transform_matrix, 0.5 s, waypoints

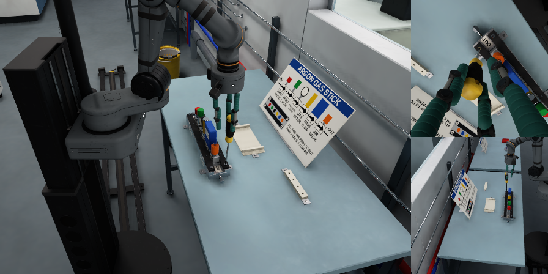R 444 18 218, 1 0 -100, -96 -27 -1, 37. Base. Camera 384 -911 846, -1 81 -59, 100 1 0
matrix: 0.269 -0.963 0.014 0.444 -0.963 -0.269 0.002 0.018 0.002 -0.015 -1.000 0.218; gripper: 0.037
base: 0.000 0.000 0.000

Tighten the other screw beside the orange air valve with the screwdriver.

matrix: -0.654 -0.756 0.012 0.443 -0.757 0.654 -0.005 0.019 -0.004 -0.012 -1.000 0.215; gripper: 0.028
